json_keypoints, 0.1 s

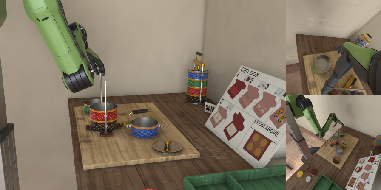R 436 -297 996, -4 1 -100, 81 -58 -3, 96, tips 17 -31 114, 22 119 118, 4 120 122, -14 118 117. Base. Camera -971 -454 1322, 96 -6 -28, -6 -100 2
{"arm": {"points": [440.0, -298.1, 1116.1, 388.8, -263.2, 998.2, 482.8, -331.0, 994.3], "thumb": [17.1, -30.7, 114.3], "index": [22.4, 118.9, 118.2], "middle": [3.6, 120.4, 122.5], "ring": [-13.9, 117.9, 117.5]}, "base": [0.0, 0.0, 0.000]}

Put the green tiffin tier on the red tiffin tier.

{"arm": {"points": [466.5, -310.7, 1073.6, 417.5, -275.0, 954.9, 512.8, -341.1, 952.4], "thumb": [17.6, -31.3, 113.6], "index": [22.1, 118.2, 118.4], "middle": [3.7, 120.7, 123.0]}, "base": [-0.1, 0.0, 0.000]}
